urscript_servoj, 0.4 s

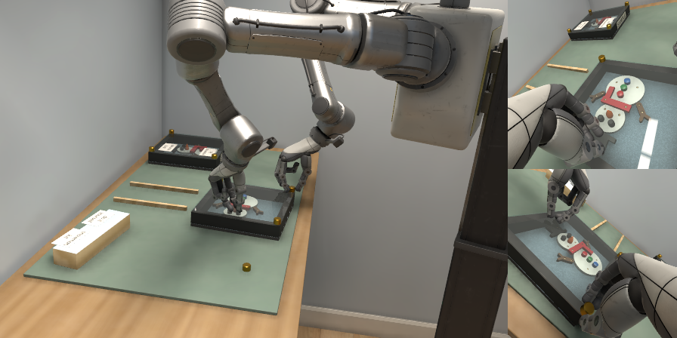R joints 96 21 -126 129 -162 66 -48, 404 -43 68, 0 0 -100, 89 46 0, 16, tips 16 34 134, 26 66 136, 7 66 135, -11 43 71. L joints 83 58 -116 118 -147 31 -84, 465 173 71, -21 -14 -97, -92 35 15, 5, tips 17 -40 135, 26 -61 136, 7 -61 135, -11 -43 71. Torso joints 811. Base. Camera -134 1256 635, 43 -83 -35, -88 -48 6
servoj([1.6786, 0.3653, -2.1952, 2.2434, -2.8253, 1.1499, -0.8352]) # right
rq_move(217) # right
set_thumb([0.016, 0.034, 0.134]) # right
set_index([0.026, 0.066, 0.136]) # right
set_middle([0.007, 0.066, 0.135]) # right
set_ring([-0.011, 0.043, 0.071]) # right
servoj([1.4549, 1.0184, -2.0308, 2.0559, -2.5674, 0.5461, -1.4722]) # left
rq_move(242) # left
set_thumb([0.017, -0.040, 0.135]) # left
set_index([0.026, -0.061, 0.136]) # left
set_middle([0.007, -0.061, 0.135]) # left
set_ring([-0.011, -0.043, 0.071]) # left
set_torso([0.811])
set_base([0.000, 0.000, 0.0000])

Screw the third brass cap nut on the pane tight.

servoj([1.5873, 0.3343, -2.0568, 2.1722, -2.5577, 1.3962, -0.6807]) # right
rq_move(255) # right
set_thumb([0.017, 0.045, 0.132]) # right
set_index([0.025, 0.058, 0.134]) # right
set_middle([0.007, 0.060, 0.133]) # right
set_ring([-0.011, 0.043, 0.070]) # right
servoj([1.4424, 1.0112, -2.0326, 2.0399, -2.5723, 0.5321, -1.4719]) # left
rq_move(209) # left
set_middle([0.008, -0.086, 0.143]) # left
set_ring([-0.011, -0.043, 0.072]) # left
set_base([0.000, 0.000, 0.0004])
